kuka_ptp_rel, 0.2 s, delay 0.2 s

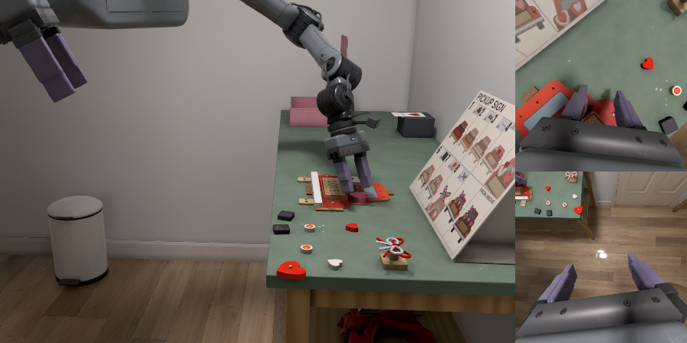R joints 44 111 -45 133 -54 16 -99, 353 -400 361, 32 30 -90, 70 -71 1, 94. L joints 33 57 -65 102 -41 -35 -93, 469 272 58, 39 -13 -91, -33 -94 -1, 50. Torso joints 689. Camera 953 -817 456, -55 78 -30, 82 58 0

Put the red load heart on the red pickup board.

L: PTP_REL {A1 0.03, A2 -6.83, A3 -0.87, A4 -0.87, A5 1.50, A6 -8.55, A7 3.50}
L: GRIP(56.3)
